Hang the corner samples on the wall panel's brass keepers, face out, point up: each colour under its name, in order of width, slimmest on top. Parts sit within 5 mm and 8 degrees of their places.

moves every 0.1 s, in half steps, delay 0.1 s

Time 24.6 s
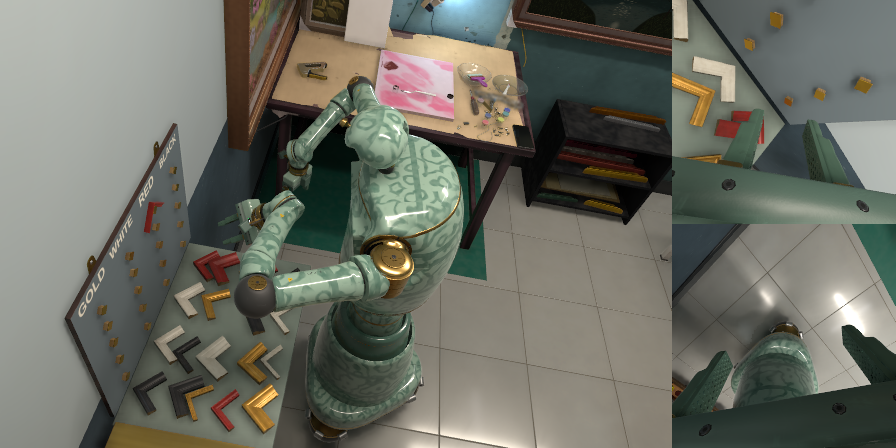C548 R508852592501600500556500583110e553760634 L462790488430570510461450577040e488744412

L561594535494500460500
L559594536494500462500
L559590534496500462500
L558586532496502460500
L553580529496502460500
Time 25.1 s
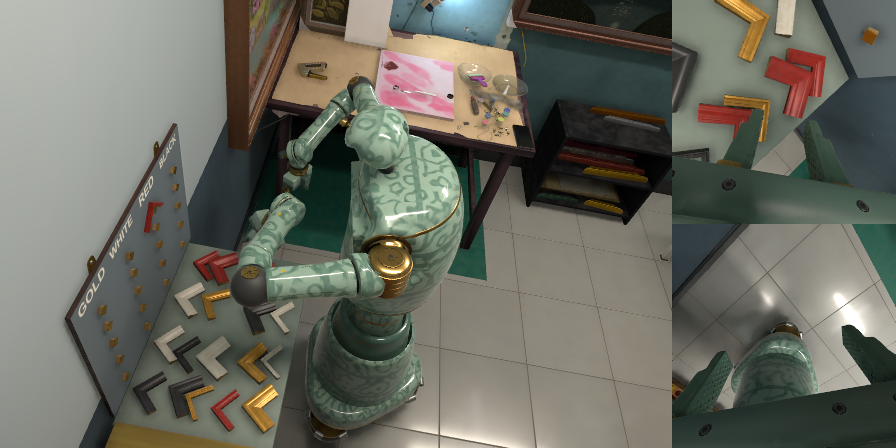C548 R508852592501600500556500583110e553760634 L478815497459591506447471579040e486756425

L550574526496500462500
L545564521496500462500
L540554516494502462500
L528540511496502470500
L516526506498500478500
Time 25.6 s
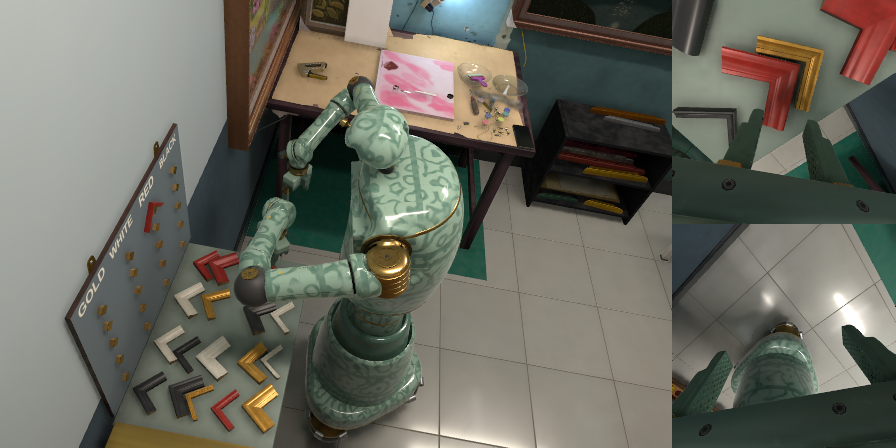C548 R508852592501600500556500583110e553760634 L490833503493600501441495581040e487767431

L507514502
hold
L500500500500500500500
hold
L502500499
L504512501
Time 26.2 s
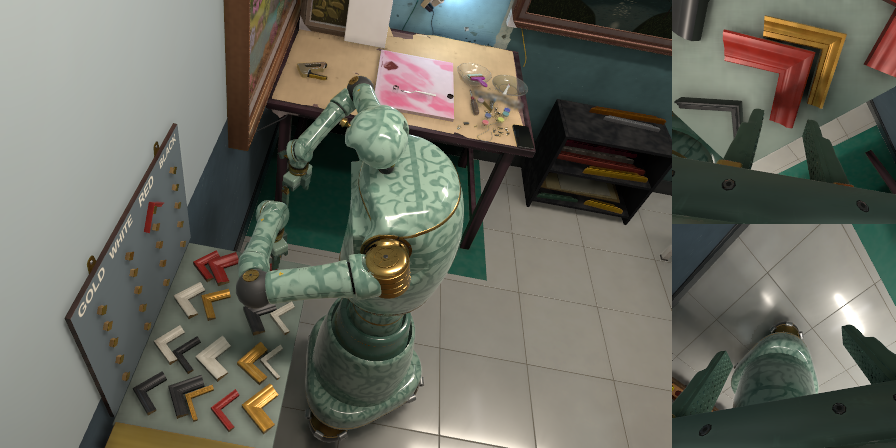C548 R508852592501600500556500583110e553760634 L491836504500600500441500581040e487768432

L505528503e508526506
L503538503500502500500e510534506
L502538501e511530503
L500530500e509522502
L502520499
